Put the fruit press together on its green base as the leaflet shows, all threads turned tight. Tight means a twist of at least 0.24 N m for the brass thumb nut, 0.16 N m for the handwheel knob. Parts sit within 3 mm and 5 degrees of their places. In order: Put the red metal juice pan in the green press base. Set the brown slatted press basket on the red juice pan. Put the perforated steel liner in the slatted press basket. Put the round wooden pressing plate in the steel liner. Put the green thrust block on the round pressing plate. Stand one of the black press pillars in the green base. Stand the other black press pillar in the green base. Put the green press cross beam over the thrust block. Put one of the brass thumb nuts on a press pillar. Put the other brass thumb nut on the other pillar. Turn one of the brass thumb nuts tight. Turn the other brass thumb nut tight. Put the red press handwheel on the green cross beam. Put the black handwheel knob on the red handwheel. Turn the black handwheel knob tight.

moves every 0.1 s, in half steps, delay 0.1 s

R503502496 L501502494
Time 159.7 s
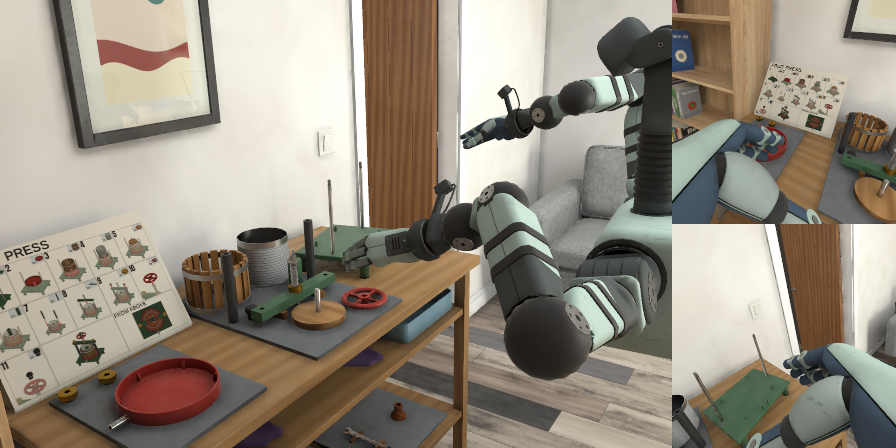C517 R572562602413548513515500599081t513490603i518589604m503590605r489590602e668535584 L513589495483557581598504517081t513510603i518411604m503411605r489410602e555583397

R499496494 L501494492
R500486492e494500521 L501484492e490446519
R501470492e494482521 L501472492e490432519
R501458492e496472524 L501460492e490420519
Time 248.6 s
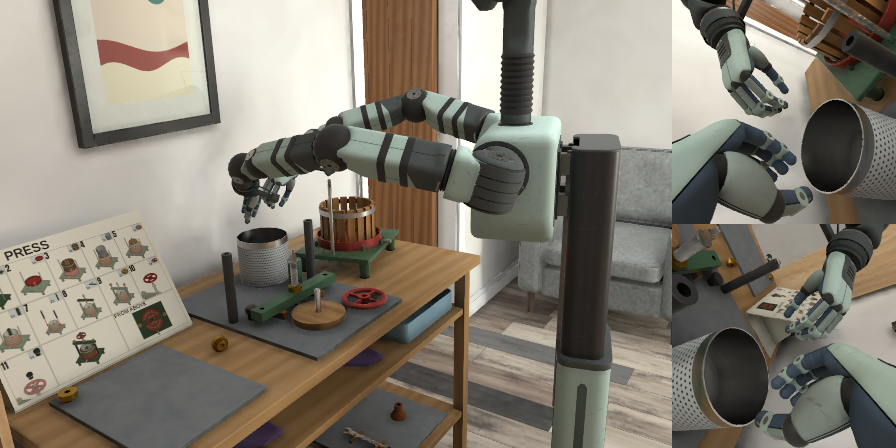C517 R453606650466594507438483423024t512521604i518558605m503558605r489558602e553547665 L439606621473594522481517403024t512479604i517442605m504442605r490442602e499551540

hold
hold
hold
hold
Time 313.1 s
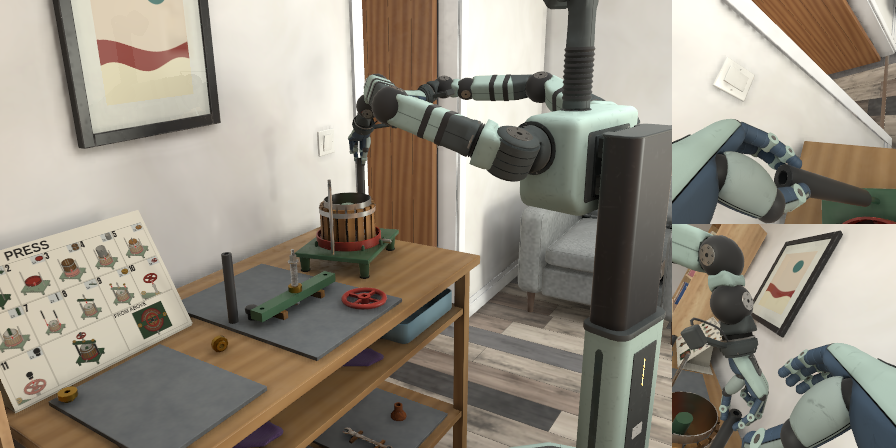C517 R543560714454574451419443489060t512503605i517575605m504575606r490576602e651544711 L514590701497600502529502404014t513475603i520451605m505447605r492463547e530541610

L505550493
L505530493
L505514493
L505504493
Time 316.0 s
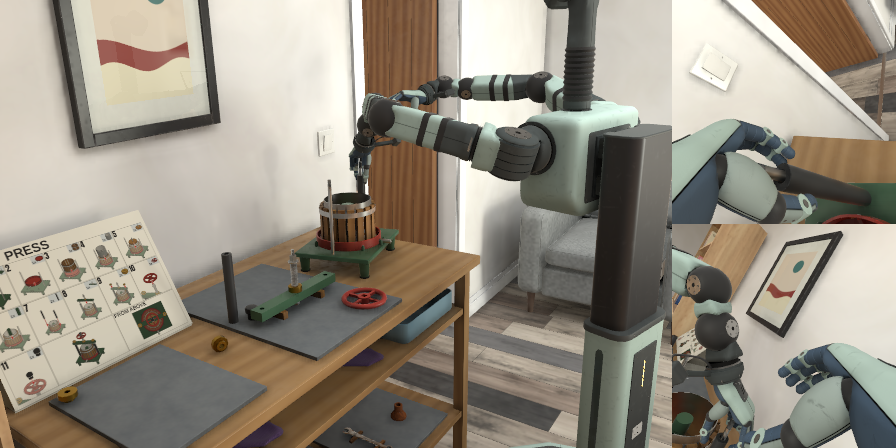C517 R544559714454574451419443489060t512503605i517575605m504575606r490576602e651544711 L514602701497600501529502404038t512486605i520435606m506435605r492466555e528547610

L501460496500494500500
L498422491500486500500
L488404477500482500500
L476410457500482500500
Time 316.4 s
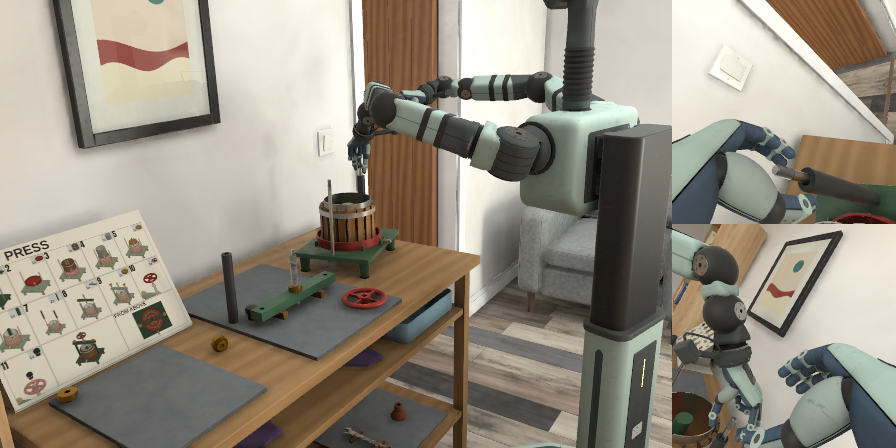C517 R543560714454574451419443489060t512503605i517575605m504575606r490576602e651544711 L514592700497600501535502406038t512486605i520435606m506435605r492466555e530543610

L459424435500482500500e497472463
L448446419500484500500e487488449
L442462410500486500500
L440468407500486500500
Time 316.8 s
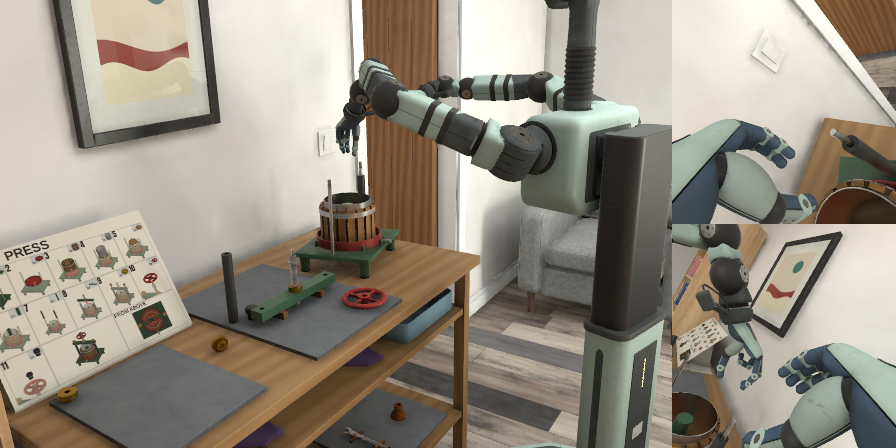C517 R544559714454574451419443489060t512503605i517575605m504575606r490576602e651544711 L504577686497600501547502412038t512486605i520435606m506435605r492466555e529536601

L442470408498486500500e497482440
L446470410498486500500e503478443
L446468408500486500500e502486445
L446470408500486500500e505486452
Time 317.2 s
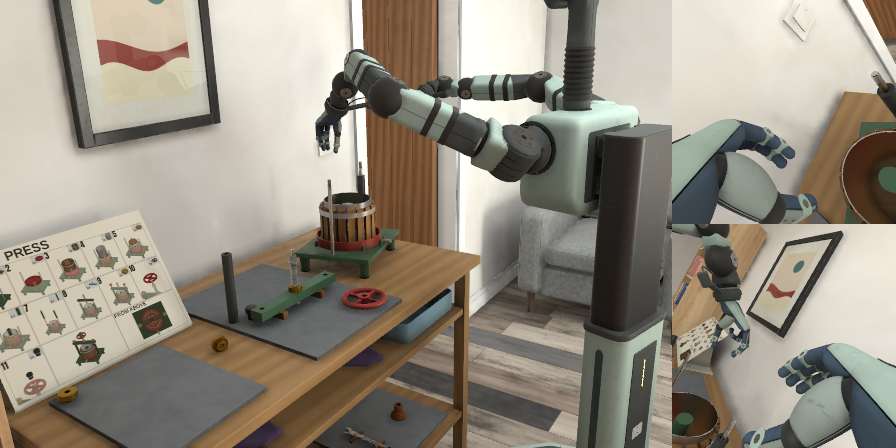C517 R543559714454574451419443489060t512503605i517575605m504575606r490576602e651544711 L491571666498600501556502417038t512486605i520435606m506435605r492466555e528533586

L442472408498486500500e511484455
L442476410498486500500e511484463
L443482406498484500500
L444490408500486500500
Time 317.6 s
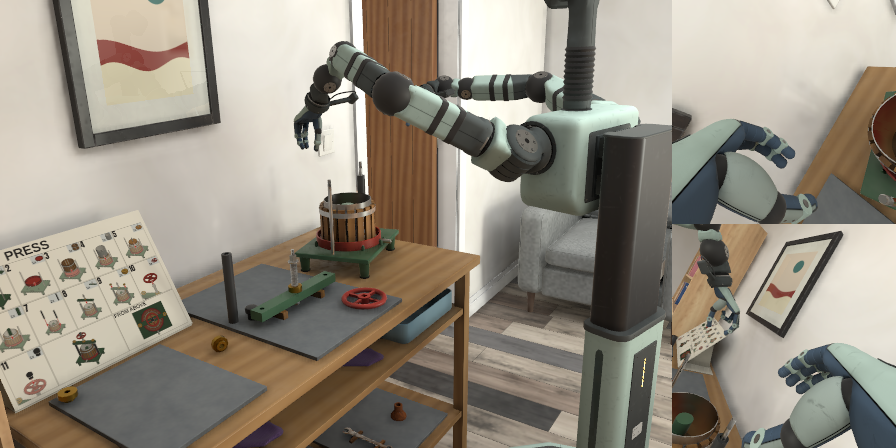C517 R543559714454574451419443489060t512503605i517575605m504575606r490576602e651544711 L478566646499600501564501423038t512486605i520435606m506435605r492466555e529530575

L444498408500486502500
L445506406498486502500
L443514404498484500500
L446520408498484500500
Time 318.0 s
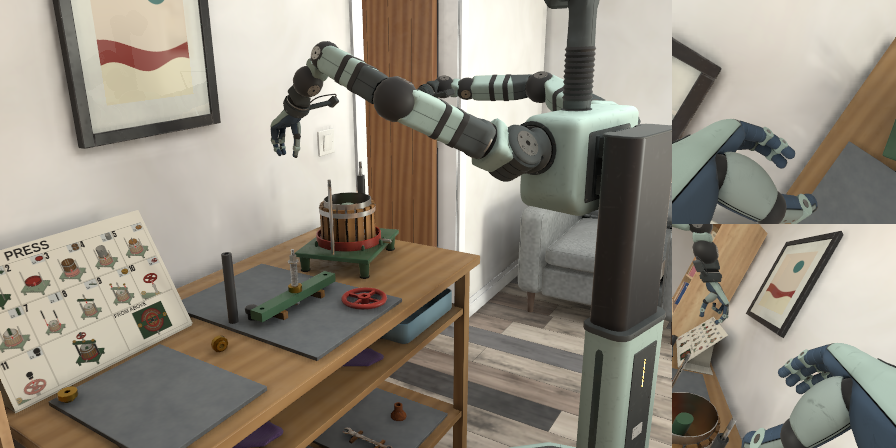C517 R543559714454574451419443489060t512503605i517575605m504575606r490576602e651544711 L465567626499600501572501430038t512486605i520435606m506435605r492466555e529532567

L446522408500486500500
L446526408500486500500
L446528408498486500500
L448528411498486502500
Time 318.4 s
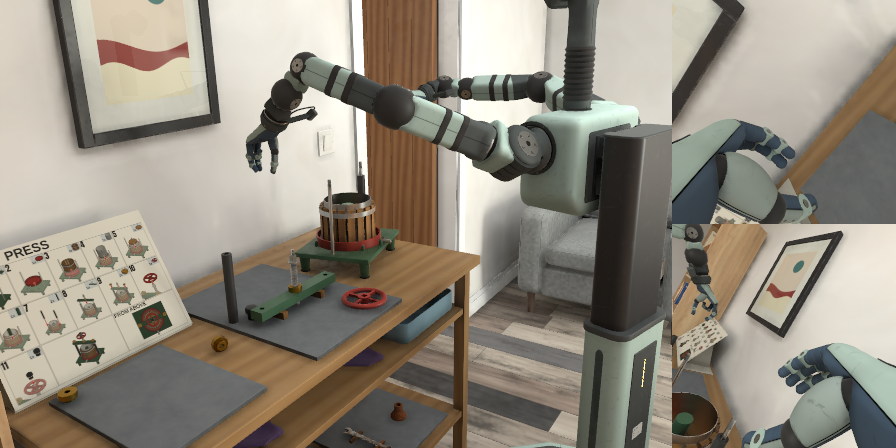C517 R543559714454574451419443489060t512503605i517575605m504575606r490576602e651544711 L453573607500600501579501439038t512486605i520435606m506435605r492466555e529535563

L446528410498486502500
L446530410498486500500e477524567
L447536415500484500500e474540572
L452544422500484502500e476556540
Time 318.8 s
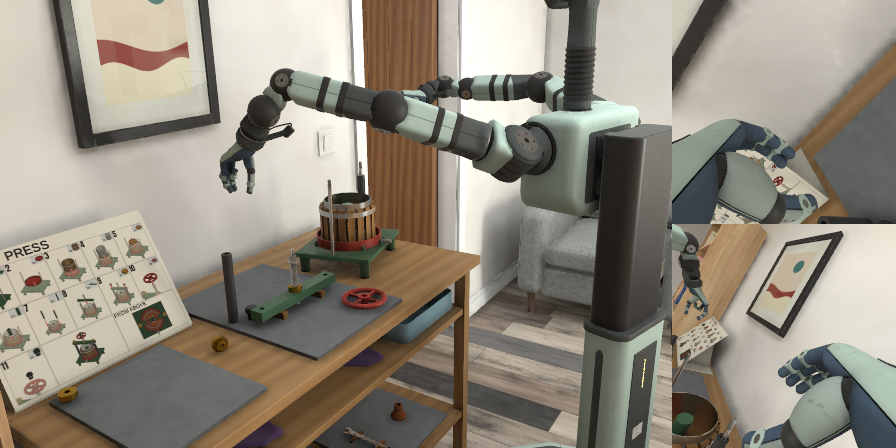C517 R543559714454575452419443489060t512503605i517575605m504575606r490576602e651544711 L440580587500600501585500447038t512486605i520435606m506435605r492466555e526539570

L466564434500484502500e481558503
L477584449500482502500
L488588467500482502500
L499580485500486500500
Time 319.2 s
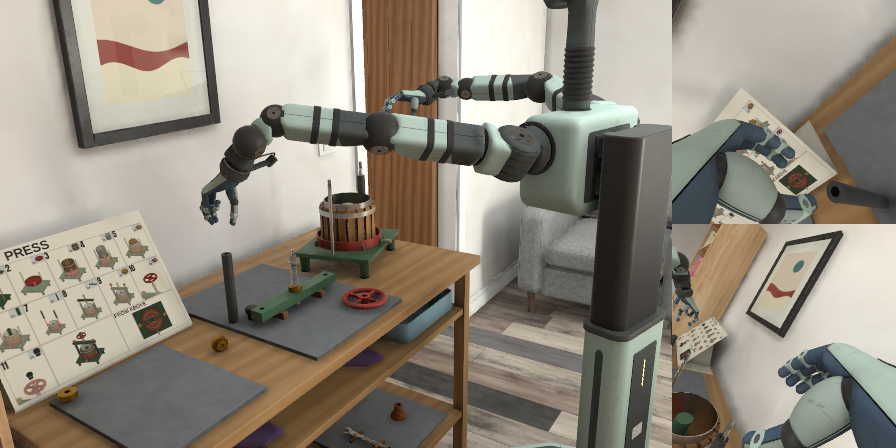C517 R543559714454575451419443489060t512503605i517575605m504575606r490576602e651544711 L431596575500600500591500459038t512486605i520435606m506435605r492466555e522550573

L505546497
L508514501
hold
hold
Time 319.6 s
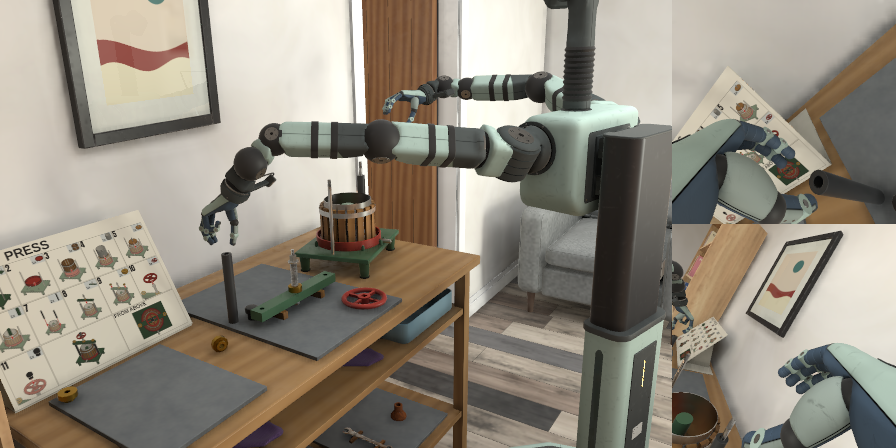C517 R543560714454574451419443489060t512503605i517575605m504575606r490576602e651544711 L431604574501600500593499463038t512486605i520435606m506435605r492466555e522554568

hold
hold
hold
L508496501
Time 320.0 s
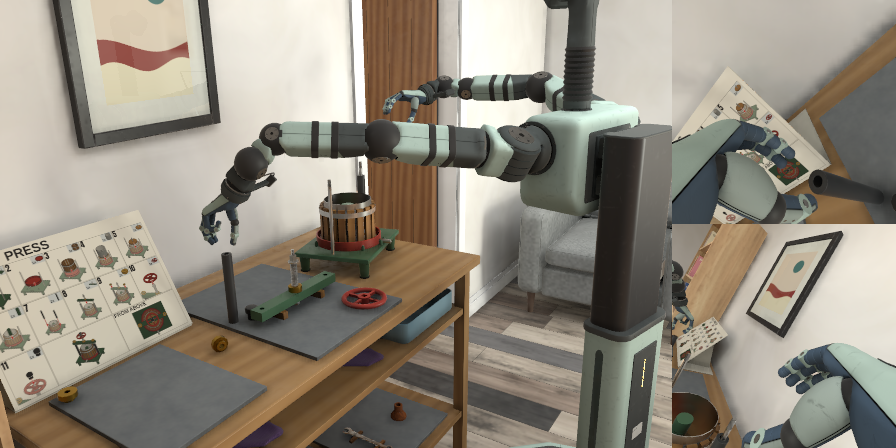C517 R543559714454575451419443489060t512503605i517575605m504575606r490576602e651544711 L431604574501600500593499463038t512486605i520435606m506435605r492466555e522554568

hold
L508496500
hold
hold
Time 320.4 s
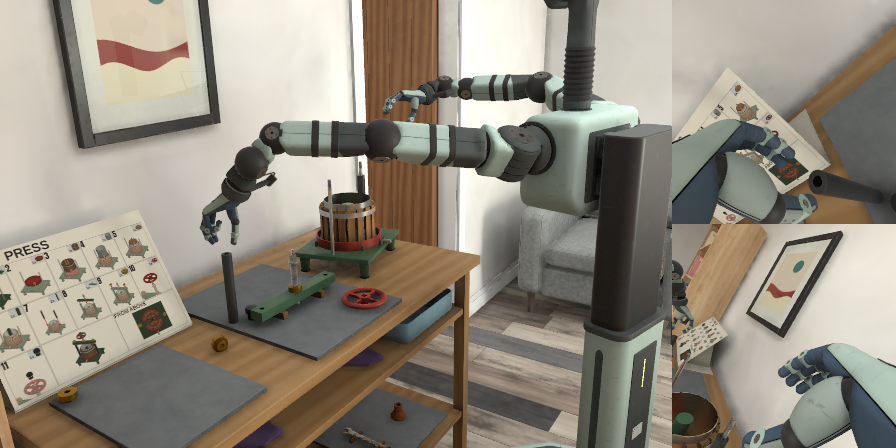C517 R543559714454574451419443489060t512503605i517575605m504575606r490576602e651544711 L431604574501600500593499463038t512486605i520435606m506435605r492466555e522553568

L510522502
L513542505
L511548504
L508542501502498502500
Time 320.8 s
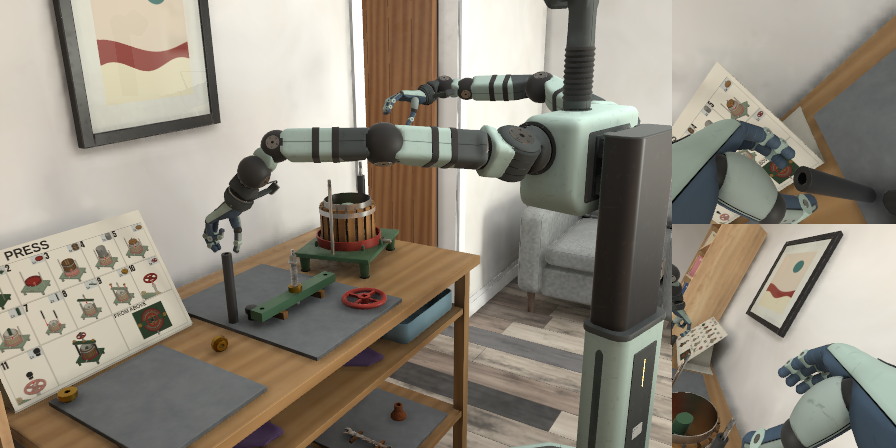C517 R543559714454574451419443489060t512503605i517575605m504575606r490576602e651544711 L432610575501600500593499462038t512486605i520435606m506435605r492466555e522554564

L506526499
hold
hold
Lt500498500i500502500m500502500
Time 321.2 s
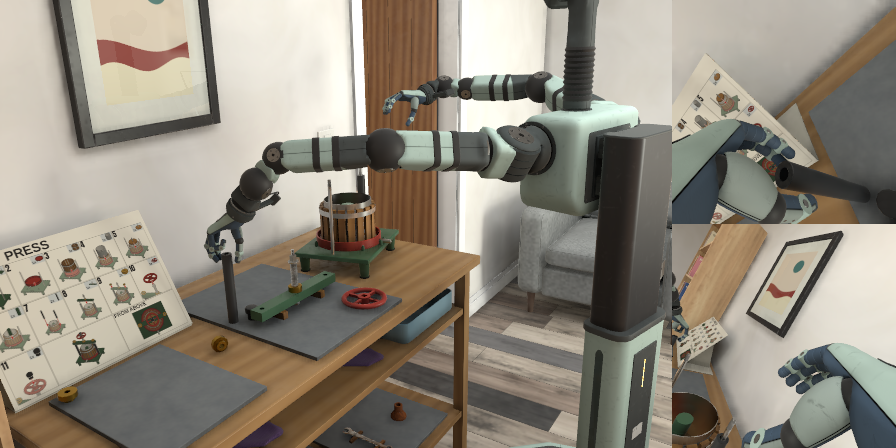C517 R543559714454575451419443489060t512503605i517575605m504575606r490576602e651544711 L432615575500600500593500463038t512486605i520435606m506435605r492466555e523557561

Lt500495500i500506500m500505500
Lt500495500
Lt500495500i500506500m500505500
Lt500495500i500506500m500505500
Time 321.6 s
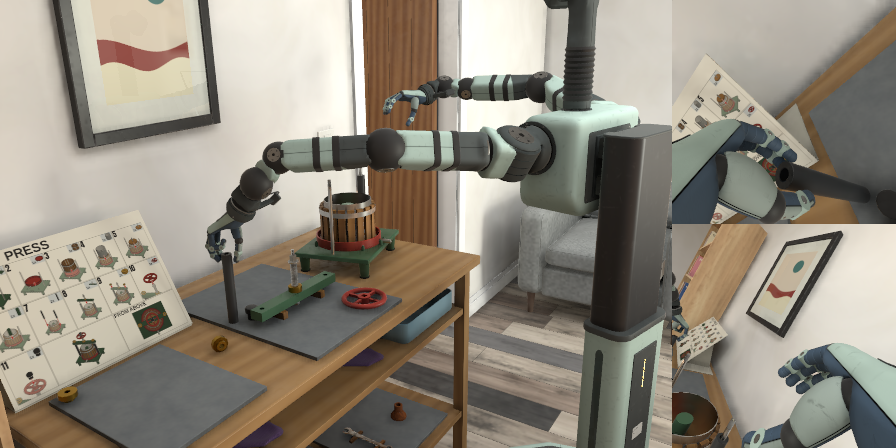C517 R543559714454574451419443489060t512503605i517575605m504575606r490576602e651544711 L432615575500600500593500463029t512481605i520441606m506440605r492466555e523557561

Lt500495500i500506500m500505500
Lt500495500i500506500m500505500
Lt500495500i500506500m500505500
Lt500498499i500502499m500501499
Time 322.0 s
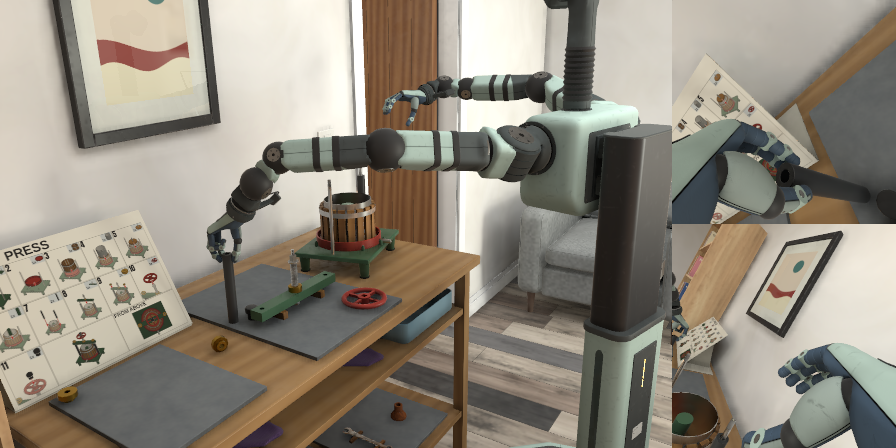C517 R543559714454574451419443489060t512503605i517575605m504575606r490576602e651544711 L432615575500600500593500463019t512477605i520447606m506445606r492466555e523557561

Lt501491497i500504498m500503498r500500499
Lt502484494i499507497m499506497r500500497
Lt502480494i499509497m499508497
Lt502482494m499509497
